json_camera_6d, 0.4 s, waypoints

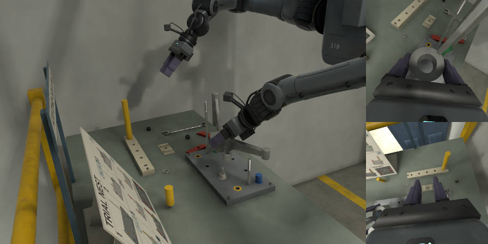R -63 -188 1137, -57 82 8, -38 -35 86, 32. L 128 52 991, -47 47 75, 70 -32 64, 80. Camera 587, -6 -91 -40
{"right": {"position": [-0.063, -0.188, 1.137], "rotation": [-0.727, -0.462, -0.508, -0.379, -0.347, 0.858], "gripper": 0.032}, "left": {"position": [0.128, 0.052, 0.991], "rotation": [-0.541, -0.824, 0.170, 0.695, -0.324, 0.642], "gripper": 0.080}}

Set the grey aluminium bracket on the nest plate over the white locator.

{"right": {"position": [-0.063, -0.188, 1.137], "rotation": [-0.727, -0.462, -0.508, -0.380, -0.346, 0.858], "gripper": 0.032}, "left": {"position": [0.126, 0.074, 1.024], "rotation": [-0.512, -0.839, 0.184, 0.732, -0.315, 0.604], "gripper": 0.070}}
